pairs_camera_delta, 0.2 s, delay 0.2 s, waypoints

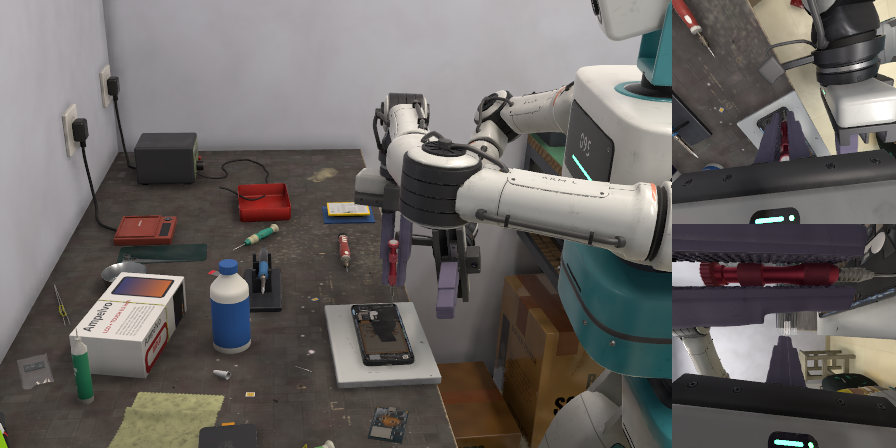R 156 120 1114, -19 45 -87, 15 89 42, 0. L 92 83 1235, -4 94 33, 96 12 -25, 11. Base. Camera 646, 1 -91 -41

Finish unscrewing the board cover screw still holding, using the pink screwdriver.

R: position x=+0 y=+0 z=+0 grip=+1 | L: position x=+0 y=-1 z=+0 rotation rx=+0.1 ry=+0.2 rz=+0.0 grip=-11 | base forward=+0 left=+0 turn_left=+0.0
